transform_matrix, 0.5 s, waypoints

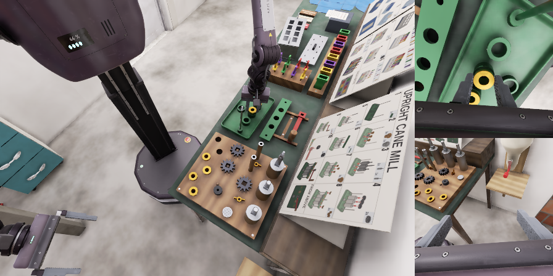R 462 -283 214, 47 67 -57, 82 -57 0, 110. L 265 446 31, 0 0 -100, -70 -71 0, 35. Base. Camera 680 18 766, -47 20 -86, 53 84 -9
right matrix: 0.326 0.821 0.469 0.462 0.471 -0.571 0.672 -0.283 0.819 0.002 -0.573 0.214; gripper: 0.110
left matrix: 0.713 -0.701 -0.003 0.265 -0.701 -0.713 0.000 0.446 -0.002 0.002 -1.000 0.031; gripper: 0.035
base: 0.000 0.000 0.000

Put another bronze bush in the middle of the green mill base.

right matrix: 0.326 0.821 0.469 0.462 0.471 -0.571 0.673 -0.283 0.820 0.001 -0.573 0.213
left matrix: 0.713 -0.701 -0.002 0.265 -0.701 -0.713 -0.002 0.446 -0.001 0.003 -1.000 0.021; gripper: 0.024
base: 0.000 0.001 -0.001
